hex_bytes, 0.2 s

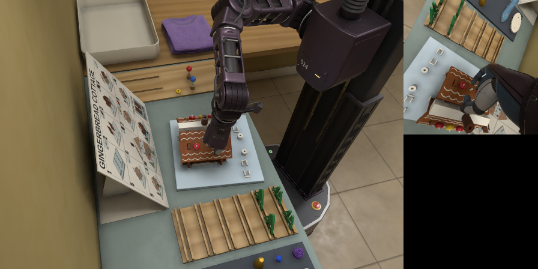R 81 752 582, -10 77 63, -15 61 -78, 16, tips 14 19 91, 14 60 91, 6 37 62, -8 34 55, -18 33 50. Base. Camera 1750, 4 79 62, 100 -5 0

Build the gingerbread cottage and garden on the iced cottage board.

7FB7FE804800800800CAE8008008008008008008008008008008008008008008007FE8087FD
